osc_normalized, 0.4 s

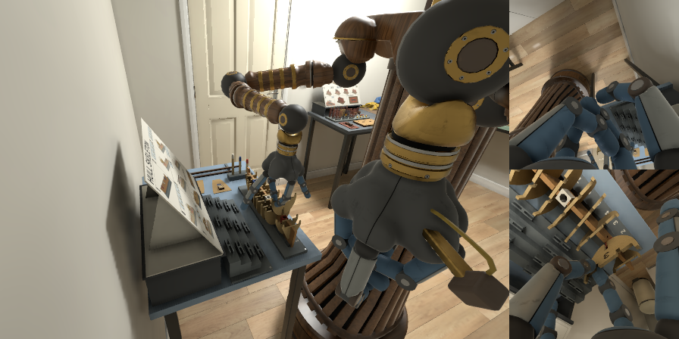R 470 -29 159, 9 -1 -100, -2 100 -1, 0, tips 0 -10 177, 127 0 172, 0 9 178, -117 0 177. L 581 412 356, -1 0 -100, 94 35 -1, 5, tips 0 17 168, -25 0 113, -1 -7 177, 15 0 151. Base. Camera 812 544 645, -36 -80 -49, -92 39 4

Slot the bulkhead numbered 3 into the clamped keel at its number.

[-0.002, 0.002, -0.156, -0.003, 0.004, 0.000, 1.00, 0.000, 0.000, 0.000, 0.000, 0.000, 0.000, 0.000, 0.000, 0.000, 0.000, 0.000, 0.000, 0.000, 0.000, 0.000, 0.000, 0.000, 0.000, 0.94, 0.000, 0.006, 0.010, 0.000, 0.000, 0.000, 0.000, 0.000, 0.000, 0.000, 0.000, 0.000, 0.000, 0.000, 0.000]
